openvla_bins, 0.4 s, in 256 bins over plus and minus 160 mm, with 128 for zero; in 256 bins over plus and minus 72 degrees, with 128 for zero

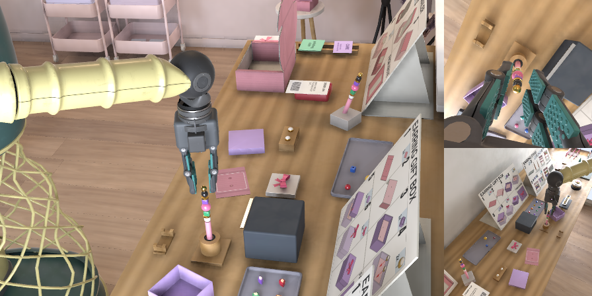R -39 61 1311, 7 84 54, 100 -7 -3, 26. Camera 945, -8 -84 -54

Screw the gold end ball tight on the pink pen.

128 130 129 128 125 126 59
